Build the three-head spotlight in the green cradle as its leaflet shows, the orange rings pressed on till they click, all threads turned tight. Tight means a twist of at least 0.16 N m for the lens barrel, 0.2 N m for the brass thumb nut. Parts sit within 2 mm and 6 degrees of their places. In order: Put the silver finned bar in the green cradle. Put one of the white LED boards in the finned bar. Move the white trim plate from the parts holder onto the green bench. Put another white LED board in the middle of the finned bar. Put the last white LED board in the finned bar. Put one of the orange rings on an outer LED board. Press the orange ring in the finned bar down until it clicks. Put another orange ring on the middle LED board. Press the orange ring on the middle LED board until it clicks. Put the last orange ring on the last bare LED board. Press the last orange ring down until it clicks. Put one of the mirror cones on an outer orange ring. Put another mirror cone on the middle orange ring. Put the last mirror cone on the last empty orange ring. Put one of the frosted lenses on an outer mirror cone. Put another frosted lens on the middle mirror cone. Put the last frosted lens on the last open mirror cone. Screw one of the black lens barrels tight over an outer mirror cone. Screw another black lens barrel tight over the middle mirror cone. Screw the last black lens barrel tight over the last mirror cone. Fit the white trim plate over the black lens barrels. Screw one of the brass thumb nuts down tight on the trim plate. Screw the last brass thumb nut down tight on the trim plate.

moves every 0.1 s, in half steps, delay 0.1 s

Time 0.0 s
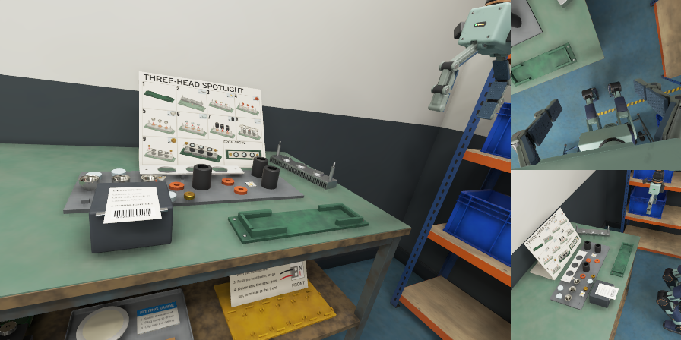C519 R605499379500600500595500532138e630421295

hold
R500496500
R500482500e500482500
R500466500e500464500
R500454500e500456500
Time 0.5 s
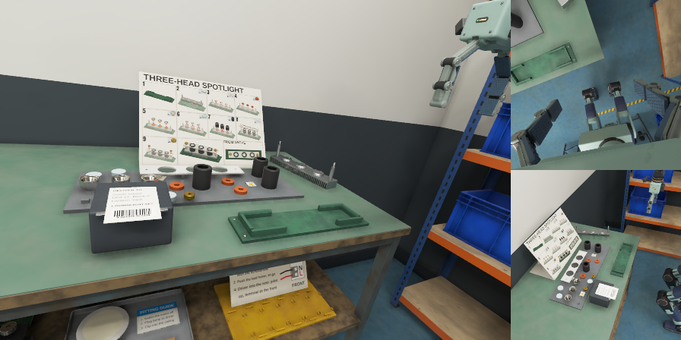C519 R605496379500600500595500532138e630419295

R500448500e500458500
R500452500e500458500
R500458500e500458500
R500460500e500458500
